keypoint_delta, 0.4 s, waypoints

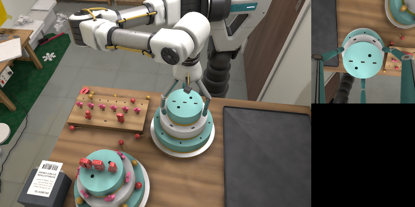R 71 639 484, 0 100 0, -83 0 56, 138, tips 0 -76 199, 65 38 199, -65 38 200. Base. Camera 1638, -3 79 61, 100 4 0

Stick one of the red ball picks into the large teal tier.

R501450500503499498495499503t500500500i500500500m499501500 B500500500
